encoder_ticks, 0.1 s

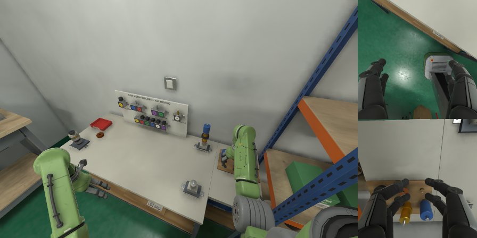R joints 21 -9 74 44 127 140 43, 491 -355 105, 0 1 -100, 46 89 0, 32, tips 18 -24 147, 18 24 147, -18 24 147, -18 -24 147. L joints 27 -36 95 59 74 -163 137, 394 354 167, 0 0 -100, 0 -100 0, 126, tips 18 74 147, 18 -74 147, -18 -74 147, -18 74 147. Torso joints 735. Base. Camera 118 -10 774, 78 -9 -62, -12 -99 0
2289,1940,2885,2554,3488,3639,2533,32,18,-24,147,18,24,147,-18,24,147,-18,-24,147,2351,1635,3126,2725,2886,191,3607,126,18,74,147,18,-74,147,-18,-74,147,-18,74,147,735,0,0,2048

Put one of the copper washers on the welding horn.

2336,2032,2797,2523,3529,3578,2530,32,19,-24,147,18,24,147,-18,24,147,-18,-24,147,2351,1635,3126,2725,2886,191,3606,126,18,74,147,18,-74,147,-18,-74,147,-18,74,147,735,0,0,2048
